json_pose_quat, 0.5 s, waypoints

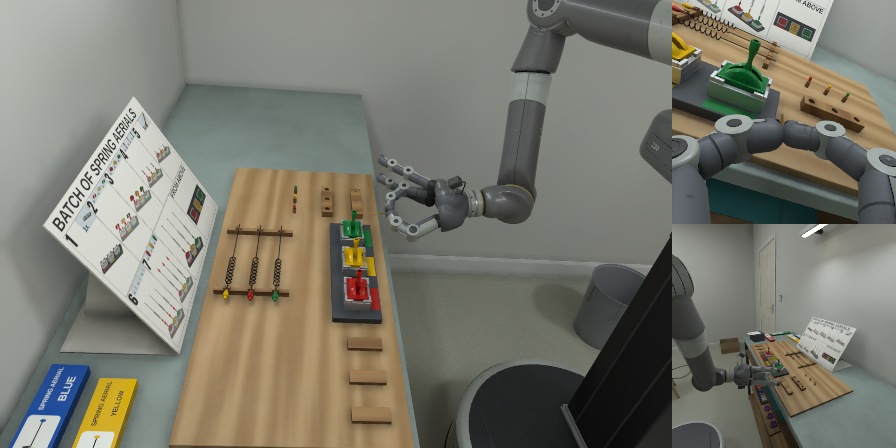R 556 -214 64, 99 -4 -16, 2 -94 33, 0, tips 0 -12 157, 30 119 162, 0 7 159, -30 115 165. Base. Camera 795 675 708, -12 -79 -60, -99 8 8
{"arm": {"position": [0.556, -0.214, 0.064], "rotation": [0.123, 0.751, 0.116, 0.638], "gripper": 0.000, "thumb": [0.000, -0.012, 0.157], "index": [0.030, 0.119, 0.162], "middle": [0.000, 0.007, 0.159], "ring": [-0.030, 0.115, 0.165]}, "base": [0.000, 0.000, 0.000]}

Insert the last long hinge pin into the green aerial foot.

{"arm": {"position": [0.554, -0.200, 0.062], "rotation": [0.131, 0.699, 0.111, 0.694], "thumb": [0.000, -0.010, 0.156], "index": [0.030, 0.120, 0.162], "middle": [0.000, 0.004, 0.158], "ring": [-0.030, 0.119, 0.161]}}
